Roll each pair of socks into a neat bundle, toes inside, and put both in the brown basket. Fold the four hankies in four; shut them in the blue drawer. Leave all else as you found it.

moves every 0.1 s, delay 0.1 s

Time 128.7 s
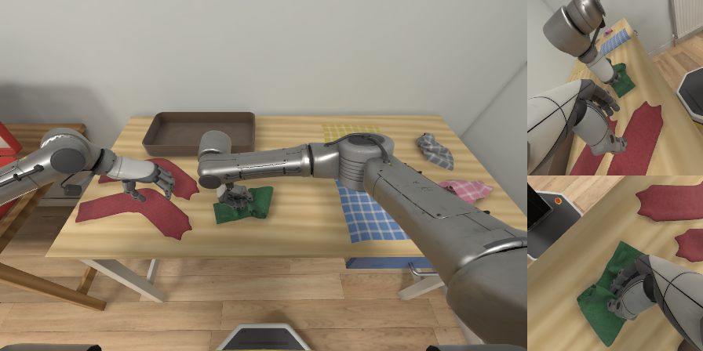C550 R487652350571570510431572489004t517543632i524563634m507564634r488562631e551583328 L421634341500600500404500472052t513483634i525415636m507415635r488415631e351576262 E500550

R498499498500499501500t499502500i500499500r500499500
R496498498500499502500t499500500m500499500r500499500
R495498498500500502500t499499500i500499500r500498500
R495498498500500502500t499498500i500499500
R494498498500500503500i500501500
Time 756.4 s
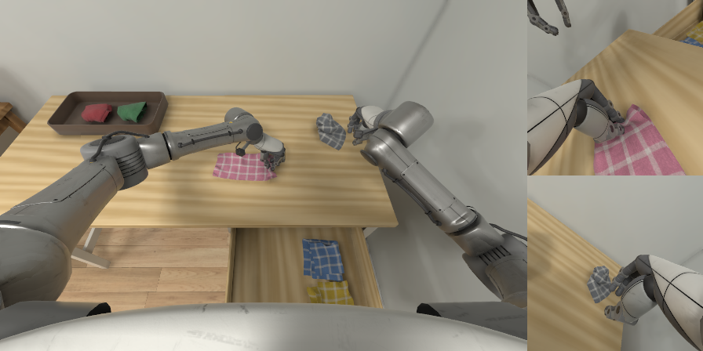C556 R570629375500598518500482598028t515529634i525573635m507573636r489573632e618616273 L506670375499600500400499500000t517461635i525447635m506443635r489448632e418595320 E500556

L491488498500500496500t502482495m500504499
L490488499500500496500t502482494
L490489500500500497500t502482494i497509496m500505498
L490490500500500497500t502482494
L490491499500500497500t502482494
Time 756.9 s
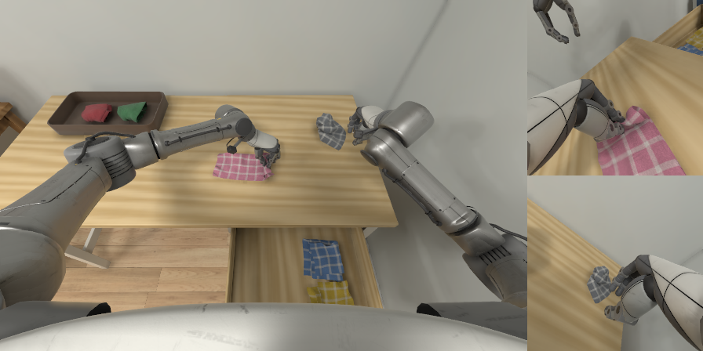C556 R570629375500598518500482598028t515529634i525573635m507573636r489573632e618616273 L502665375506600500400506500000t517461635i525447635m507444635r489448632e411594319 E500556

L492494499499501497500t502482494
L494496499t502482494
Lt502482494
Lt502482494
Lt502482494
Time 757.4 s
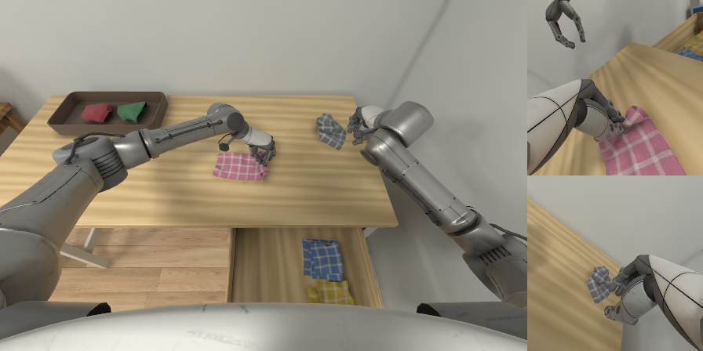C556 R570629375500598518500482598028t515529634i525573635m507573636r489573632e618616273 L499663375509600499400509501000t517461635i525447635m507444635r489448632e409593318 E500556

Lt502482494
L498497499t502482494
L495494499500500498500t502482494
L492490499501500497500t502482494
L488487499501500496500t502482494
L485486500500500495500t502482494
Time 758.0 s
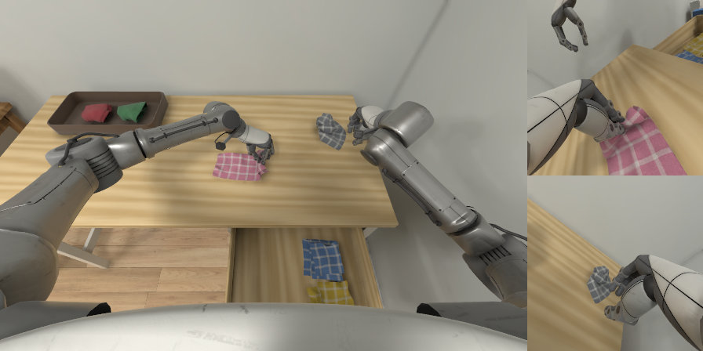C556 R570629375500598518500482598028t515529634i525573635m507573636r489573632e618616273 L496659375513599500401513501000t517461635i525447635m507444635r489448632e405593317 E500556

L485487500500500494500t502482494
L483489500500500494500t502482494
L482490500499500494500t502482494
L481492501499501493500t502482494
L481494501500501492500t502482494
